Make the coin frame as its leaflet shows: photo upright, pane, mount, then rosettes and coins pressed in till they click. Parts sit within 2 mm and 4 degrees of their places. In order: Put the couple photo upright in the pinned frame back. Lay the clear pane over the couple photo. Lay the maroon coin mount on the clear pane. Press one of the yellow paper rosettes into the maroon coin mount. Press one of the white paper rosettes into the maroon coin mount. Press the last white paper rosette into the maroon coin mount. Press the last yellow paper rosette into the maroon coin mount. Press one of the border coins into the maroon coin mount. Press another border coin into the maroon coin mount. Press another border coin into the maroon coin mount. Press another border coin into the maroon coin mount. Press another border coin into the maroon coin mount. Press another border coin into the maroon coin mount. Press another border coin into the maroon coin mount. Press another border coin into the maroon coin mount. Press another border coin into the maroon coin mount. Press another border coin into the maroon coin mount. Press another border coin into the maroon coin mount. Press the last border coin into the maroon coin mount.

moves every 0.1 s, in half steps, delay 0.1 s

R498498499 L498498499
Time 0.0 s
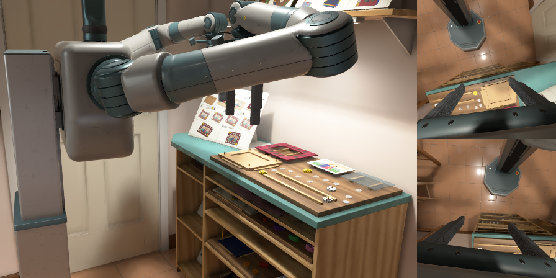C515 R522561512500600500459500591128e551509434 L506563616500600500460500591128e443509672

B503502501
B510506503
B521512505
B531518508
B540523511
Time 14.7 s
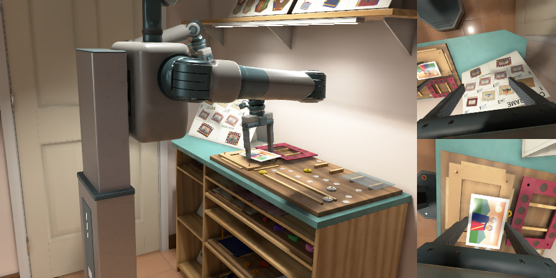C515 R555625647510600498587493549104e582545571 L502562729526596514452500588128e405525727

R440506518
R456522511
R476526505
R488520502
hold
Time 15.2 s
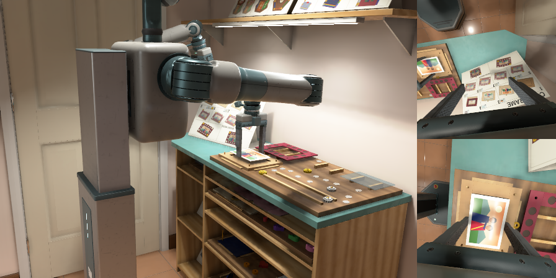C515 R546627650500600499587500549104e580548573 L502562729526596514452500588128e405525727

R499504497
hold
hold
hold
R499502497
R499504497
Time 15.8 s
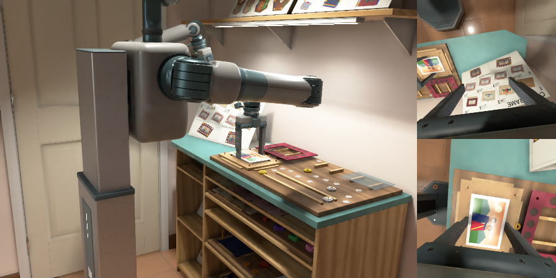C515 R546628650500600500587500549104e580549574 L502562729526596514452500588128e405525727

R499506497
R499506497
hold
hold
hold
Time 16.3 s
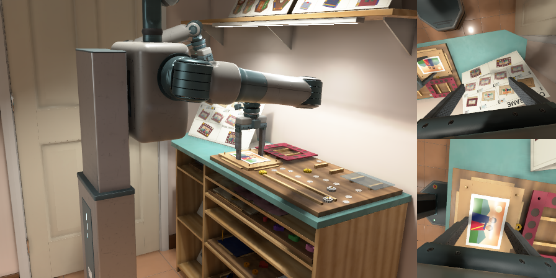C515 R546630650500600500587500549104e580550574 L502562729526596514452500588128e405525727

R500498496502500501511
hold
R500490496
R499484497
R499484497
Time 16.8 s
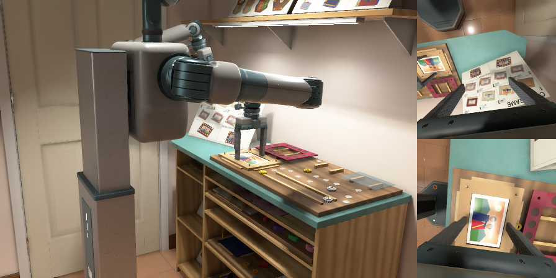C515 R546629650500600500587500549115e580550573 L502562729526596514452500588128e405525727

R499490497
hold
hold
hold
R501478498
R508460492
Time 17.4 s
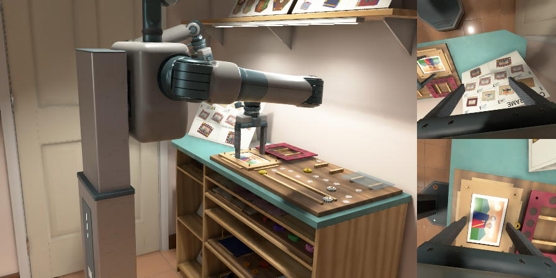C515 R546628650500600500587500549115e581549573 L502562729526596514452500588128e405525727

R535454474
R567466451
R595482432
R608492422
R611496420
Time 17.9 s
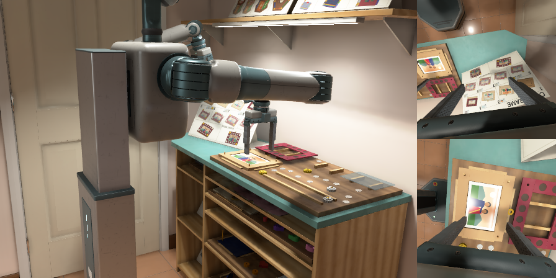C515 R557622643500600500587500549115e585545565 L502562729526595514452500588128e405525727

R611496420
R611496420
R611498420
R613498420
R613498420498502499500
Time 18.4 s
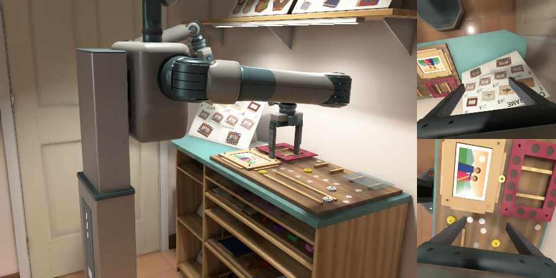C515 R580621627500600500587500549115e593544545 L502562729526595514452500588128e405525727

R613498420
R611498420
R611498420e507494433
R611498420e506492441
R611498420
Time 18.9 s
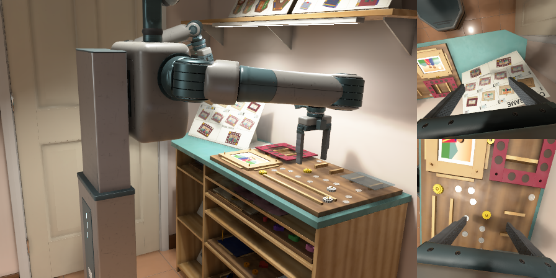C515 R603621611500600500587501549115e595543528 L502562729526595514452500588128e405525727

R611498420
R611498420
R611498420
R611500420
R608500422
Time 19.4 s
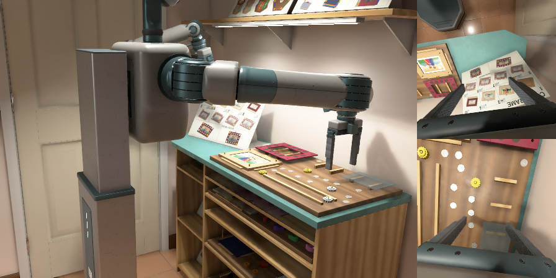C515 R626621596499600500587501549115e596542517 L502562729526595514452500588128e405526727

R595506432
R577514444
R548522464
R527524479
R508518491
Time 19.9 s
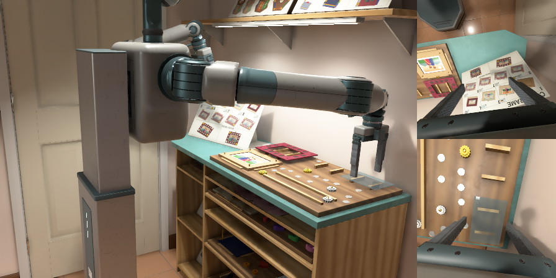C515 R643624584499600500587501549115e596544514 L503562729526595514452500588128e405526727

hold
hold
hold
hold
R501508498
R501518498
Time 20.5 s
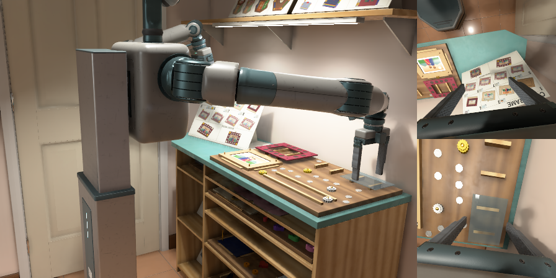C515 R644626584500600500587500549115e596545514 L502562729526595514452500588128e405526727

R501520498
R499516497
hold
hold
R498500499
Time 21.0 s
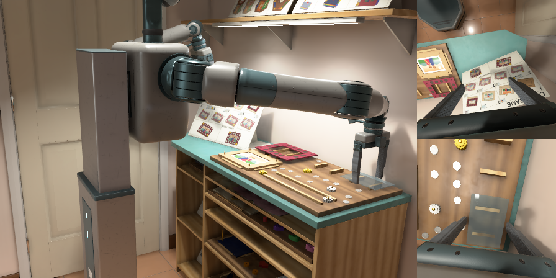C515 R644629584500600500587500549115e596547515 L503562729526596514452500588128e405526727

R498500499501500498496
hold
R499498497500500500496
hold
R499498497502500501496
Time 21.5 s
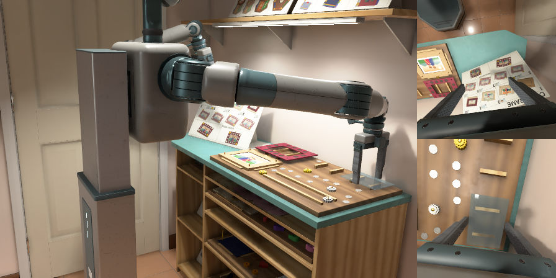C515 R644629584500600500587500549109e595547515 L502562729526596514452500588128e405526727

hold
R499498497500500500496
hold
hold
hold
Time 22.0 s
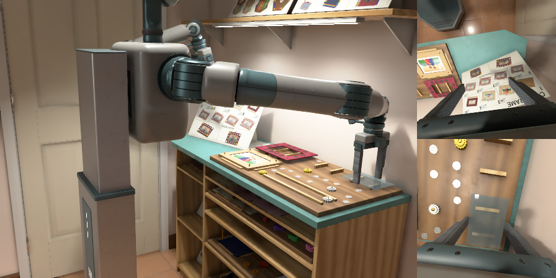C515 R644629584500600500587500549105e595547515 L502562729526595514452500588128e405526727

R496476498
R490456502
R464448522
R432456542
R403474563e501486518
R390486572e500488524
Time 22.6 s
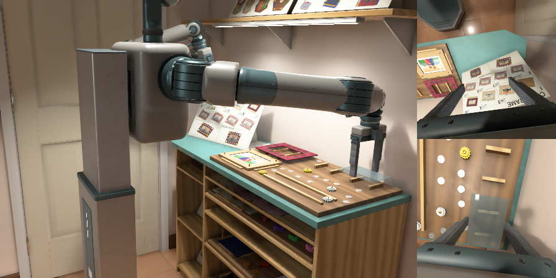C515 R640623587500600500587500549105e596543514 L503562728526596514452500588128e405526727

R384494576
R384498576
R382498575
R382498575
R382498575
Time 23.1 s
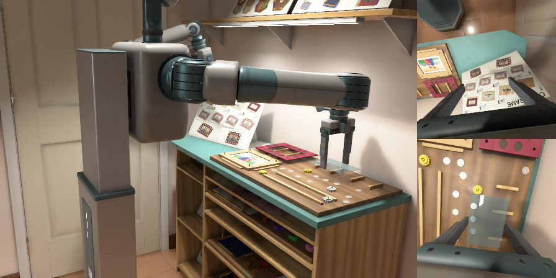C515 R617621602501600499587500549105e596542520 L502562729526596514452500588128e405526727

R381498577
R381498577
R381500577
R382500575
R382498575502500501500e482504586
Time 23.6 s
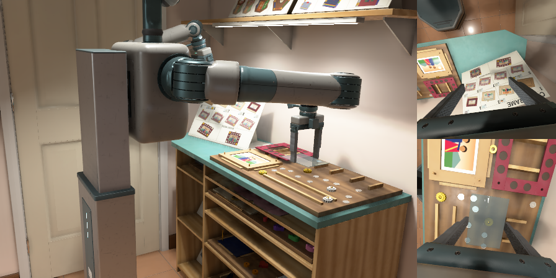C515 R593621618500600499587500549105e595543534 L502562729526596514452500588128e405526727

R384498576e478504591
R384498576e473502597
R381498577
R381498577
R384496576
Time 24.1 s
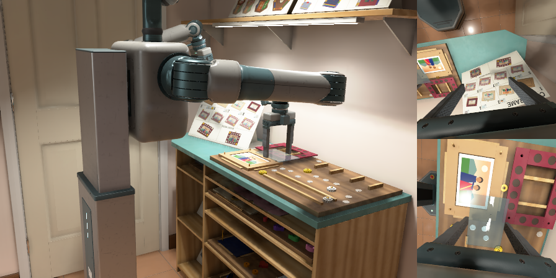C515 R569622635500600500587500548105e590544553 L502562729526596514452500588128e405525727

R388500571
R407516560
R432532542
R462540523
R481534509
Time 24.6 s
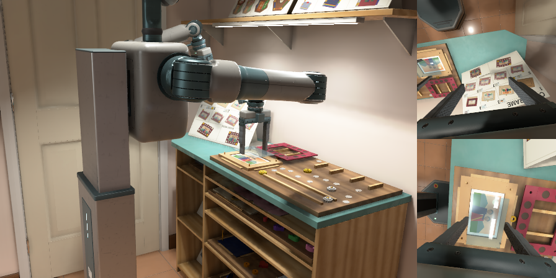C515 R548624649500600499587500549105e582546571 L502562729526595514452500588128e405525727

R493520501
hold
R499502497
hold
hold
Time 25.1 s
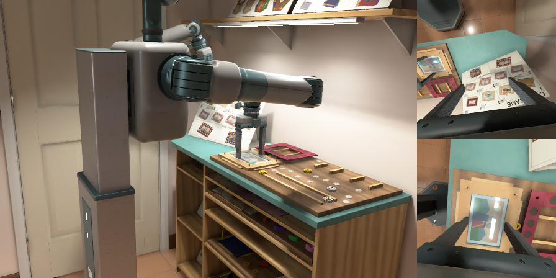C515 R546629650500600500587500549105e580549573 L502562729526595514452500588128e405525727

hold
R500500496
R500502496
R500504496
R499506497
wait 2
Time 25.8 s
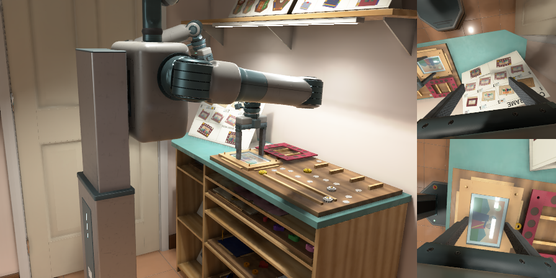C515 R546630650500600500587500549105e580550573 L502562729526596514452500588128e405525727

hold
R499498497500500500510
hold
hold
hold
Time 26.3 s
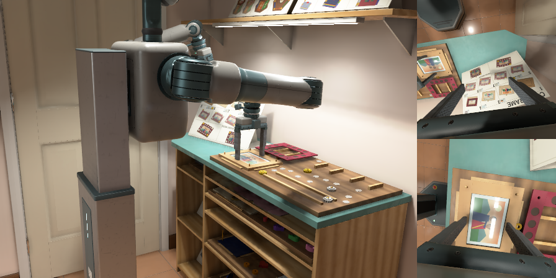C515 R546630650500600500587500549115e580550573 L502562729526595514452500588128e405525727

hold
R499492497
R499484497
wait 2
R499494497
hold
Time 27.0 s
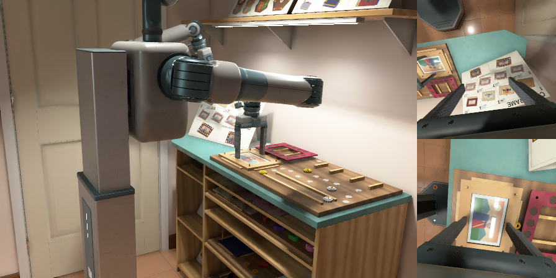C515 R546628650500600500587500549115e580549573 L502562729526596514452500588128e405525727

hold
hold
R503476499
R509458504
R542454523
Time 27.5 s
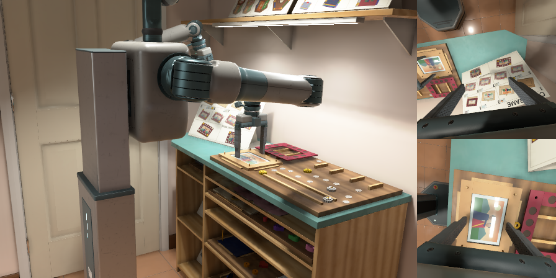C515 R546626650500600500587500549115e580549573 L502562729526596514452500588128e405525727

R578468542500500500460
R606484557500500500460
R614494563500500500460
R608502558501500498472
R590510548
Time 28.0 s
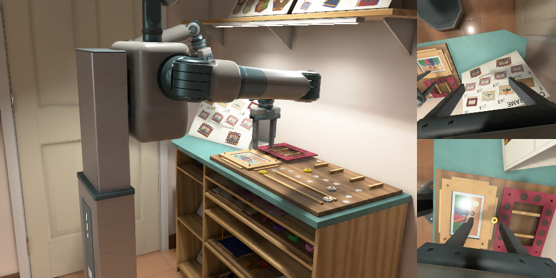C515 R563622660499600499587501549060e579545576 L503562729526596514452500588128e405525727

R561518531
R534522517
hold
R504510500
hold
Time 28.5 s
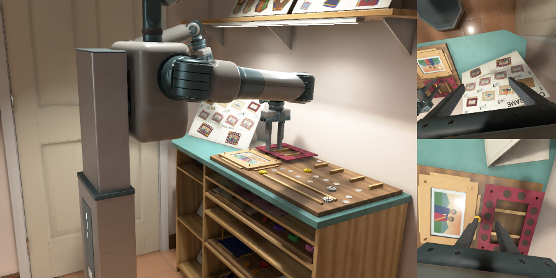C515 R573625666500600499587500549051e575547581 L502562729526596514452500588128e405525727

hold
hold
R499508497
R499518497
R499520497
R499516497
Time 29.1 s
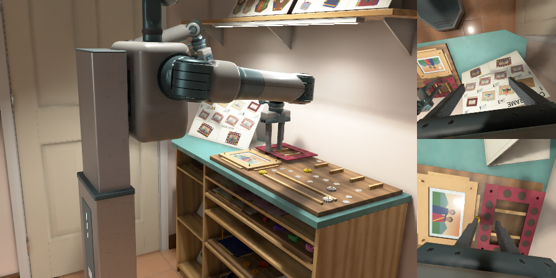C515 R574627666500600500587500549051e575548581 L502562729526595514452500588128e405525727

hold
R497504497
hold
R499500497502498501481
hold
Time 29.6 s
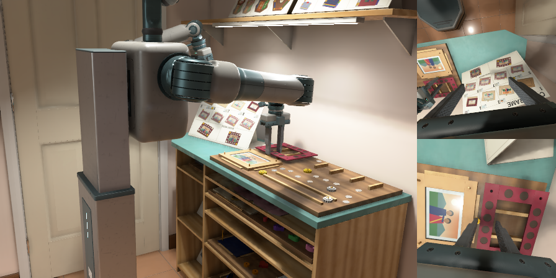C515 R573629666500600500587500549051e575549581 L502562729526596514452500588128e405525727

R500498496
R500498496500500500500
R499488497
R499468497
R480452487500500500490
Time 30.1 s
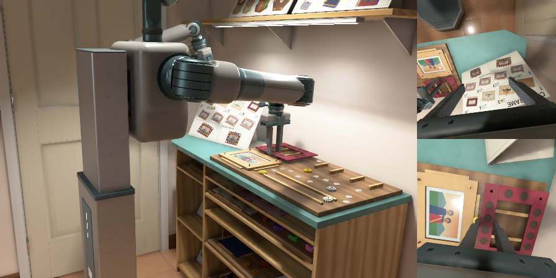C515 R574629666500600500587500549039e575549581 L502562729526596514452500588128e405525727

R450450470
R417462451
R395478439
R385490433
R382496431
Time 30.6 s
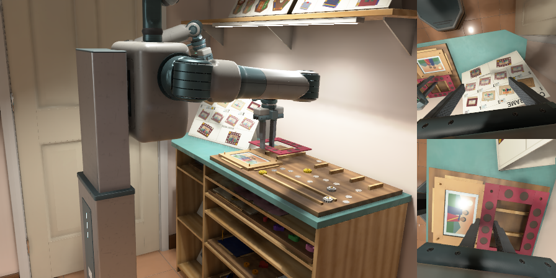C515 R563622660501600500587499549039e579545576 L502562729526596514452500588128e405525727

R382498431
R382498431
R393504436
R408512445
R434522461
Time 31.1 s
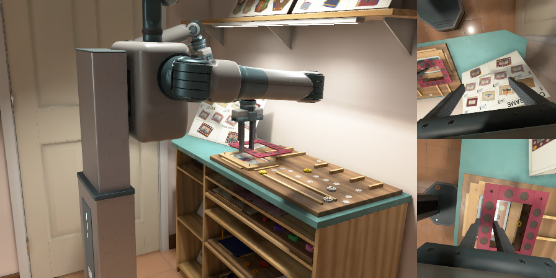C515 R539621647501600500587499549039e581545573 L502562729526596514452500588128e405525727

R462526477
R483522488
hold
hold
hold
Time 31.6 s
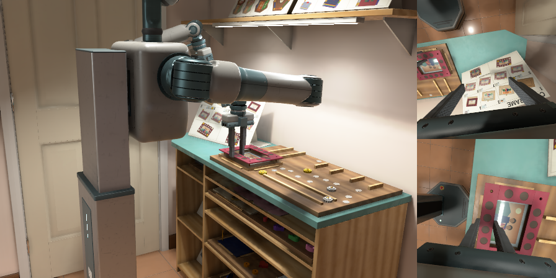C515 R531626642500600500587500549039e580549573 L502562729526596514452500588128e405525727

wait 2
R500500500
R500504500
R498510499
R499514497
R499514497
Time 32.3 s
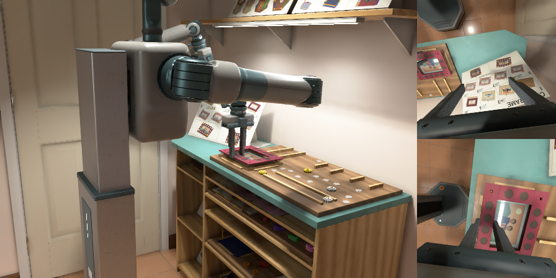C515 R531627642500600500587500549039e580549574 L502562729526596514452500588128e405525727

R499512497
R499508497
R499504497
hold
hold
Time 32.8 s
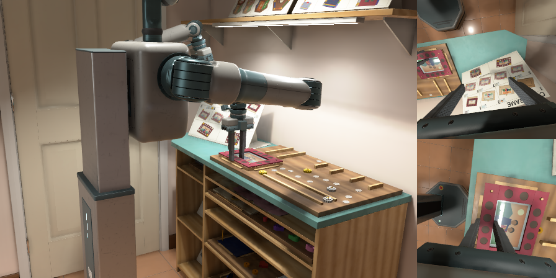C515 R531630642500600500587500549039e580551574 L502562729526596514452500588128e405525727

hold
R501498498500500500510
R501496498
R501476498
R507458494
R536450483500496500500
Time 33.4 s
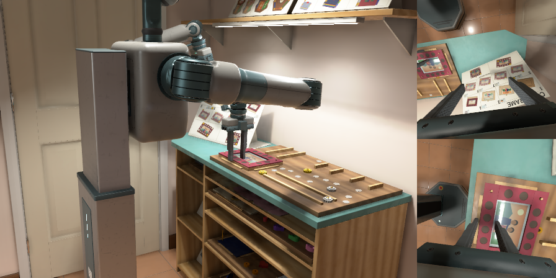C515 R531629642500600500587500549049e580551574 L502562729526596514452500588128e405525727

R571456467500492500500
R604470456500488500500
R621484448500488500492
R628494446500486500500
R628498446500486500500
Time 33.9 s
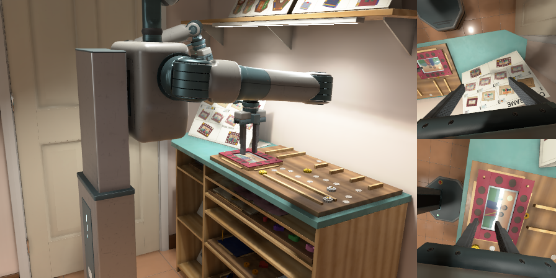C515 R546621637500600500584500554042e586545562 L502562729526595514452500588128e405525727

R630498447500486500500
R630498445500486500500e525484422
R630498445500486500500e521484426
R631498445500486500500e517490431
R629498445501486498500
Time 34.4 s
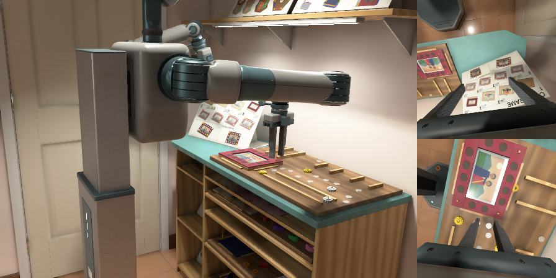C515 R572621627499600500578500562041e593542544 L502562729526596514452500588128e405526727

R623500447501488498500
R605514454501490498500
R581528465498492499500
R548536479
R523534488
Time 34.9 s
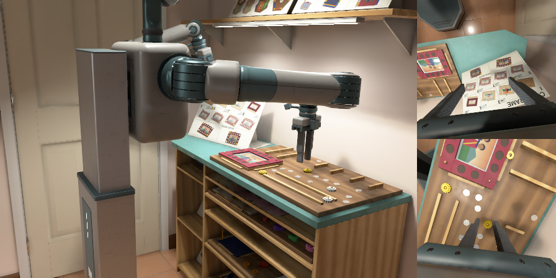C515 R596623617499600500573500568041e595543533 L502562728526595514452500588128e405526727

R507520494501498498500
hold
hold
R499500497
hold
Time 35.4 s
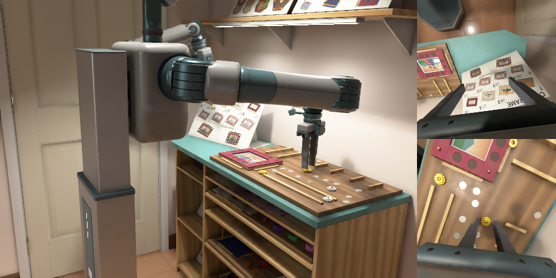C515 R599628616500600500572500570041e595545532 L502562729526596514452500588128e405526727

hold
hold
R498510495
R496520494
R496524494
R497520497
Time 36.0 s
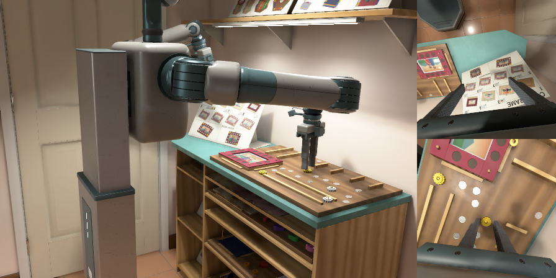C515 R599629616500600500572500570041e595546532 L502562729526596514452500588128e405526727

hold
R499504497
hold
R499500497500500500483
hold
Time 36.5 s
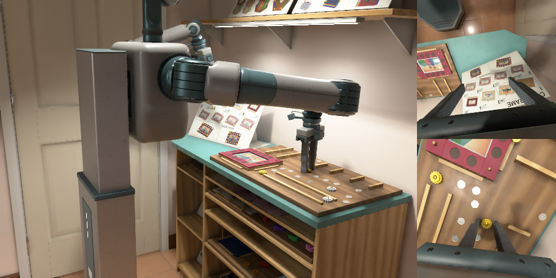C515 R599632616500600500572500570041e595548532 L502562729526596514452500588128e405526727

R499498497
hold
R499494497500500500492
R499478497
R497458501
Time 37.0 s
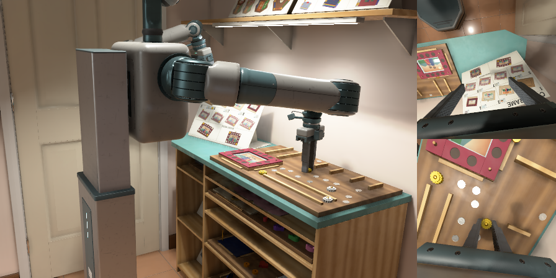C515 R599632616500600499572501570030e595548532 L502562729526596514452500588128e405526727

R483440519501496498500
R464438543500490500500
R441454570500482500500
R429474589500478500500
R419490600500476500500
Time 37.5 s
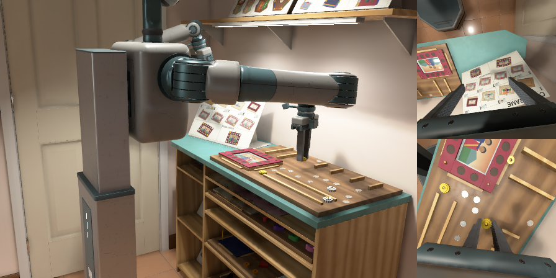C515 R593622623500600500567500574030e594543537 L502562729526595514452500588128e405526727

R417496601500476500500
R416498603502474501500
R416498603502474501500
R416498603503474499500
R416498603503476499500
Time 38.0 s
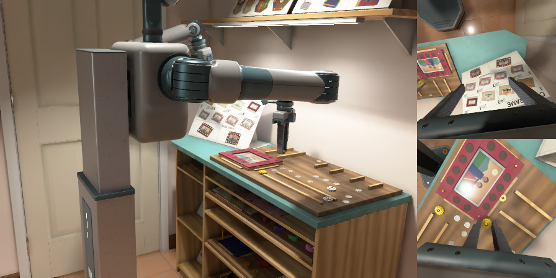C515 R576621645500600499553501585030e588543559 L502562729526596514452500588128e405526727

R416498603503476499500
R416498603502476501500
R416498603502474501500
R419498600503476499500
R430502587503478499500
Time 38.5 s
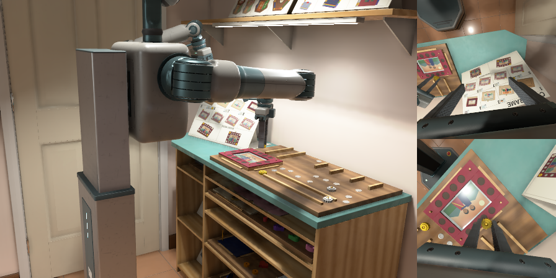C515 R559622667499600499537501593030e576544581 L502562729526596514452500588128e405525727

R441508570501482498500
R461516544
R479518524
R492514508503498499500
hold
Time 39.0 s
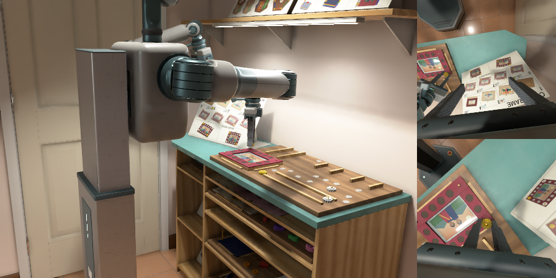C515 R549624679500600499528501596030e564546595 L502562729526596514452500588128e405525727

R499502497
hold
hold
hold
R496502498
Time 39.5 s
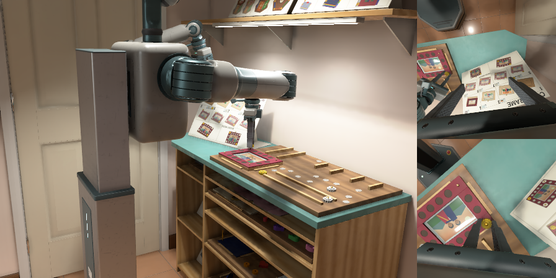C515 R549625679500600500528500596030e564547595 L502562729526595514452500588128e405525727

R496506498
R496512498
R498512499
R499516497
R499516497
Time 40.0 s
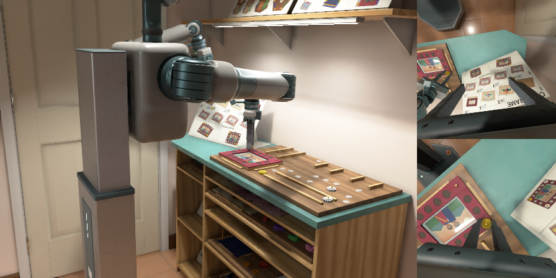C515 R549627679500600500528500596030e563548595 L502562729526596514452500588128e405525727

hold
R496512498499500502500
R496506498
hold
hold
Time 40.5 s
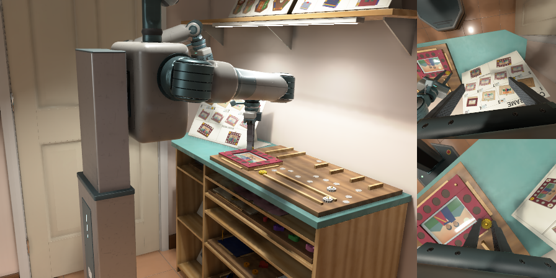C515 R549628679500600499528501596029e563549596 L502562728526595514452500588128e405525727

R496502498
R496498498502498501510
hold
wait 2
R500492496
R501474494
